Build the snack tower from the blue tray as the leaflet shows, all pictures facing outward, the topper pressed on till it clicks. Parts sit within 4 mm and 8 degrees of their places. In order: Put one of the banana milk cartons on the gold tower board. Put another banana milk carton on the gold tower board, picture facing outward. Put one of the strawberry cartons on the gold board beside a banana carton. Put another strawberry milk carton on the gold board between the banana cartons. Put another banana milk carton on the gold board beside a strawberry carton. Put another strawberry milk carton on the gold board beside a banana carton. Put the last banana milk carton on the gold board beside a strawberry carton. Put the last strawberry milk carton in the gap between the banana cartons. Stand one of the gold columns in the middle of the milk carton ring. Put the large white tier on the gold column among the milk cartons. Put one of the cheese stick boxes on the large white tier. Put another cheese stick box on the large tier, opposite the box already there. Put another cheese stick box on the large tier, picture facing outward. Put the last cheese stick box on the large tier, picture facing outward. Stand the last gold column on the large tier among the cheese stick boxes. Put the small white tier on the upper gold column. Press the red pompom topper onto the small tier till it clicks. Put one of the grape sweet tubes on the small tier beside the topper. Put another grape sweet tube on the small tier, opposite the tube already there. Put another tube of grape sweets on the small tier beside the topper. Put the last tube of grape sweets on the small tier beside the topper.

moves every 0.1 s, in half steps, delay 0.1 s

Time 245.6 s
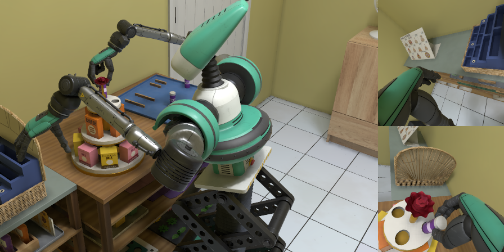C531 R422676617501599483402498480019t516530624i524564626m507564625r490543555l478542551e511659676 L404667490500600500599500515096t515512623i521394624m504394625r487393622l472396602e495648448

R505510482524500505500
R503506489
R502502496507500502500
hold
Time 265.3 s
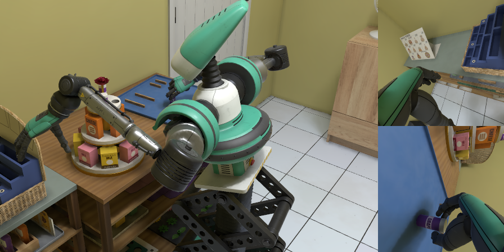C531 R487734709449571548431500427027t515526624i524568625m507567625r490540566l479539560e598671671 L404667490500600500599500515096t515512623i521394624m504394625r487393622l472396602e495648448

Rt501501499i500501500m500498499
Rt501511497i499497499m499495497r500500499l500500499
Rt502521494i498492498m499490496r500500497l501500497
R500494500t502525492i498489497m499488495
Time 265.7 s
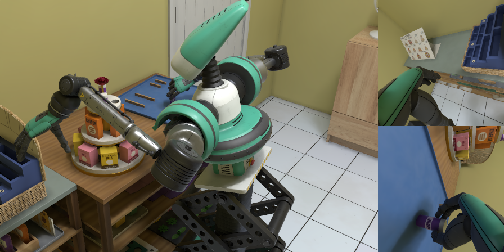C531 R487734709449571548431500427024t515527624i524566625m506565626r490540566l479539559e598671671 L404667490500600500599500515096t515512623i521394624m504394625r487393622l472396602e495648448

R500476500r500500497l501501497
R497456497500498500500t502524492i499488497m500486495r500500497l501500497
R492438483500494500500
R484430466501490501500r500500497l500500498
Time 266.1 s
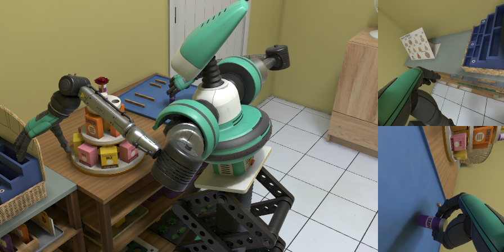C531 R487730709449571548431500427021t515529624i523565625m506564625r490540562l479540556e599670670 L404667491500600500599500515096t515512623i521394624m504394625r487393622l472396602e495648448

R475430447503486503500r500500497l500500498
R468434431503482503500
R462438423503478503500m499487494r500501498l500501498
R461444418501476504500
